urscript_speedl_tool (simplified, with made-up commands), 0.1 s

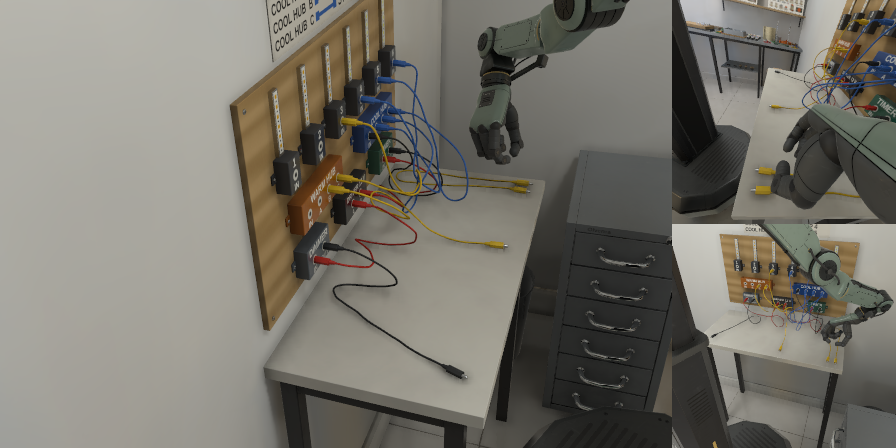R 335 709 1354, 31 91 -26, -63 0 -77, 7, tips 22 37 128, 24 75 131, 8 52 89, -14 48 80. Base. Camera 780, -3 53 85, 100 6 0

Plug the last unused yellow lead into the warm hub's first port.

speedl(in_tool([-0.033, 0.004, 0.078, 0.00, 0.00, 0.00]), a=5)
rq_move(239)
set_thumb([0.000, 0.000, 0.000])
set_index([0.000, 0.000, 0.000])
set_middle([0.000, 0.000, 0.000])
set_ring([0.000, 0.000, 0.000])
set_base([0.000, 0.000, 0.00])
